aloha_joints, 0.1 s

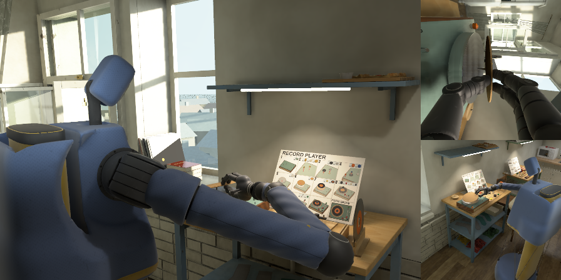R joints 59 43 -69 115 -20 11 68, 708 131 148, 10 99 -11, 2 10 99, 0, tips 0 -11 177, 15 9 178, -15 11 178. Torso joints 604. Base. Camera -401 -1168 623, 61 78 -15, 78 -62 -3
[1.038, 0.746, -1.209, 2.010, -0.343, 0.191, 1.188, 0.00, 0.000, -0.011, 0.177, 0.015, 0.009, 0.178, -0.015, 0.011, 0.178, 0.604, 0.000, 0.000, 0.000]

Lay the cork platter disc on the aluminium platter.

[1.031, 0.745, -1.211, 2.006, -0.340, 0.193, 1.180, 0.00, 0.000, -0.002, 0.173, 0.015, 0.000, 0.174, -0.015, 0.003, 0.175, 0.604, 0.000, 0.000, 0.000]
